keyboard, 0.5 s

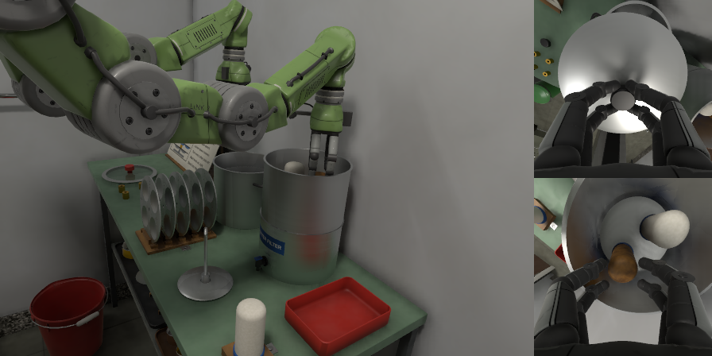R 138 264 765, 0 100 0, 11 0 99, 43, tips 18 -29 147, 18 30 147, -18 30 147, -18 -30 146. L -87 207 1013, 0 100 0, 89 0 -45, 6, tips 19 10 145, 18 -12 145, -18 -12 145, -18 13 145. Base. Camera 1319, 2 36 93, 100 -6 0

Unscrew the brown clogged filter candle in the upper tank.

R> d1 f1 e63 L> x6
